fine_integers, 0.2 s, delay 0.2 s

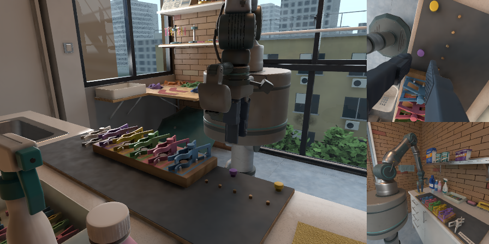R 432 158 130, 1 -1 -100, 100 -2 1, 30. Base. Camera 967 414 347, -76 -58 -28, -60 80 -3
43236,15790,12993,22347,21936,-40,2952,0,0,0

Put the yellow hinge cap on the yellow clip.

42884,24671,10338,22413,21995,71,2952,-1,-11,0
